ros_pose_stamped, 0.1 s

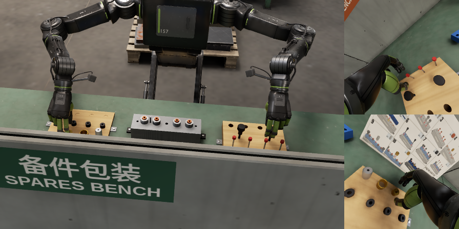R 565 -351 857, 0 0 -100, 100 1 0, 44, tips 15 18 124, 24 76 126, 6 76 125, -10 40 66, -21 39 60. L 570 363 939, 0 0 -100, -100 -1 0, 37, tips 15 -21 124, 24 -73 125, 6 -72 125, -10 -40 66, -21 -39 59. Base. Camera 1545 74 1869, -73 -3 -68, -8 100 4
right_pose: {position: {x: 0.5653, y: -0.3509, z: 0.8573}, orientation: {x: 0.704, y: 0.710, z: 0.000, w: 0.003}}
right_gripper: {position: 0.0437}
right_thumb: {thumb_x: 0.0149, thumb_y: 0.0176, thumb_z: 0.1244}
right_index: {index_x: 0.0239, index_y: 0.0764, index_z: 0.1256}
right_middle: {middle_x: 0.0061, middle_y: 0.0763, middle_z: 0.1253}
right_ring: {ring_x: -0.0098, ring_y: 0.0402, ring_z: 0.0657}
right_little: {little_x: -0.0212, little_y: 0.0393, little_z: 0.0595}
left_pose: {position: {x: 0.5699, y: 0.3630, z: 0.9393}, orientation: {x: -0.711, y: 0.704, z: 0.001, w: 0.001}}
left_gripper: {position: 0.0365}
left_thumb: {thumb_x: 0.0147, thumb_y: -0.0208, thumb_z: 0.1241}
left_index: {index_x: 0.0236, index_y: -0.0727, index_z: 0.1251}
left_middle: {middle_x: 0.0064, middle_y: -0.0721, middle_z: 0.1253}
left_ring: {ring_x: -0.0097, ring_y: -0.0401, ring_z: 0.0662}
left_little: {little_x: -0.0214, little_y: -0.0392, little_z: 0.0593}
base: {forward: 0.0000, left: 0.0000, turn_left: 0.000}

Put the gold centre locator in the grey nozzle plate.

right_pose: {position: {x: 0.5654, y: -0.3505, z: 0.8550}, orientation: {x: 0.704, y: 0.710, z: -0.001, w: 0.002}}
right_gripper: {position: 0.0433}
right_thumb: {thumb_x: 0.0149, thumb_y: 0.0196, thumb_z: 0.1244}
right_index: {index_x: 0.0239, index_y: 0.0743, index_z: 0.1256}
right_middle: {middle_x: 0.0061, middle_y: 0.0744, middle_z: 0.1252}
right_little: {little_x: -0.0210, little_y: 0.0394, little_z: 0.0595}
left_pose: {position: {x: 0.5699, y: 0.3630, z: 0.9393}, orientation: {x: -0.710, y: 0.704, z: 0.001, w: 0.002}}
left_gripper: {position: 0.0363}
left_thumb: {thumb_x: 0.0146, thumb_y: -0.0210, thumb_z: 0.1241}
left_index: {index_x: 0.0234, index_y: -0.0727, index_z: 0.1251}
left_middle: {middle_x: 0.0064, middle_y: -0.0720, middle_z: 0.1253}
left_ring: {ring_x: -0.0097, ring_y: -0.0401, ring_z: 0.0663}
left_little: {little_x: -0.0212, little_y: -0.0392, little_z: 0.0594}
base: {forward: -0.0002, left: -0.0002, turn_left: 0.000}
